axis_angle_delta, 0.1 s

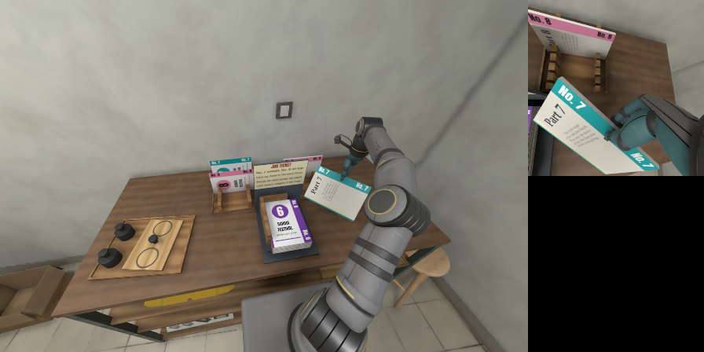R 477 -252 218, -39 42 -82, 57 -59 -57, 0, tips 12 31 104, 18 43 104, 7 45 105. Base. Camera 22 144 695, 73 -13 -67, -17 -99 0

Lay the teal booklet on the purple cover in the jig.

position: -2.9 3.0 -1.3; rotation: 0.58 0.49 -0.65 17.0; gripper: 0.0; thumb: 0.6 3.6 -2.2; index: -0.2 -2.3 -1.5; middle: -0.3 -1.2 -0.7
base: 0.0 0.0 0.0
